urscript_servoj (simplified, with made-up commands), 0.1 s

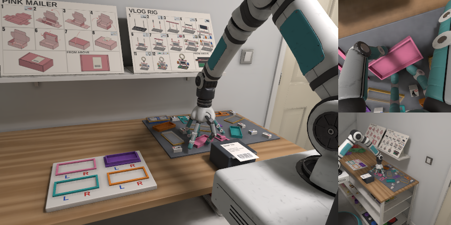R joints 2 38 102 0 40 -23, 599 -19 27, 0 0 -100, 93 36 0, 53, tips 0 -35 147, 110 -35 132, 20 28 147, -20 28 147, -109 -36 132. Torso joints 701. Base. Camera -149 446 453, 87 -36 -34, -37 -93 4
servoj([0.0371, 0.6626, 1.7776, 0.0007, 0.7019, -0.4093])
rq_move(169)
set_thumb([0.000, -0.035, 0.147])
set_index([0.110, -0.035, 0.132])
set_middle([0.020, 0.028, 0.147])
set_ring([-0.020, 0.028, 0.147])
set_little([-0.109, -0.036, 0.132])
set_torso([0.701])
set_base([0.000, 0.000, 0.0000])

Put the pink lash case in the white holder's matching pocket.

servoj([0.0372, 0.6621, 1.7779, 0.0010, 0.7010, -0.4096])
rq_move(194)
set_thumb([0.000, -0.032, 0.145])
set_index([0.108, -0.035, 0.134])
set_middle([0.020, 0.026, 0.146])
set_ring([-0.020, 0.026, 0.146])
set_little([-0.107, -0.035, 0.134])
set_base([0.000, 0.000, 0.0001])
